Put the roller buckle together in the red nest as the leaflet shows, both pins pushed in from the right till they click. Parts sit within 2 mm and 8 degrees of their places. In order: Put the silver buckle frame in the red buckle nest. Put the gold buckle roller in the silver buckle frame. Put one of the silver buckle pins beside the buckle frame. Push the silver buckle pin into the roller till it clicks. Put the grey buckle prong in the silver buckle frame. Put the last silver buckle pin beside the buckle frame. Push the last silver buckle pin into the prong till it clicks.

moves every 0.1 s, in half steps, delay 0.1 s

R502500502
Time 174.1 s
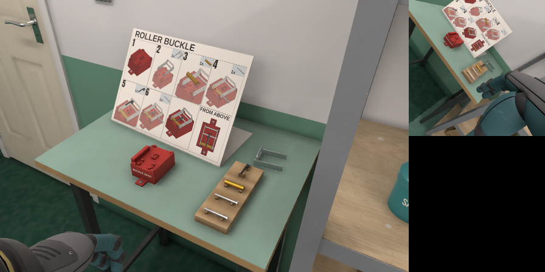C535 R467574286500600500533500594080t513490603i518589604m503590605e383535260

B504498500
B513493500
B525486500
B537480501
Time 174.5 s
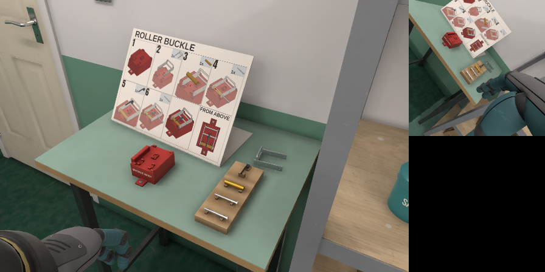C535 R471573290500600500533500594080t513490603i518589604m503590605e388535264

B546475501
B551472501
B553471500
B551472500
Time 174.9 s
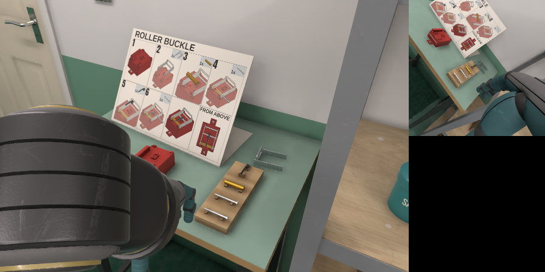C535 R489574307500600500533500594080t513490603i518589604m503590605e406535280

B545475501
R498498500 B537480501
B526486500
B513493500
